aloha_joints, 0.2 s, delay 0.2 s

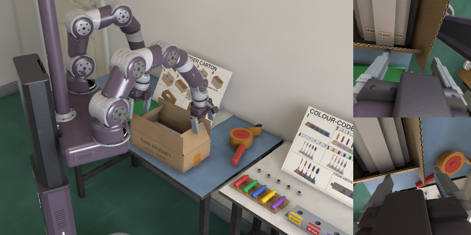R joints -21 37 47 59 0 27 -92, 522 -9 935, 19 7 -98, 89 40 20, 94. L joints 5 6 66 93 7 26 -78, 295 200 934, -19 -7 -98, -90 -39 21, 94. Torso joints 811. Base. Camera -276 -1434 2014, 36 76 -54, 91 -42 0
[0.092, 0.109, 1.154, 1.630, 0.116, 0.452, -1.364, 1.00, -0.372, 0.639, 0.815, 1.022, -0.007, 0.463, -1.611, 1.00, 0.811, 0.000, 0.000, 0.000]

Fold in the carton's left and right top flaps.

[-0.014, 0.290, 1.182, 1.478, 0.214, 0.398, -1.358, 1.00, -0.450, 0.765, 0.815, 0.957, -0.033, 0.403, -1.507, 1.00, 0.811, 0.000, 0.000, 0.000]
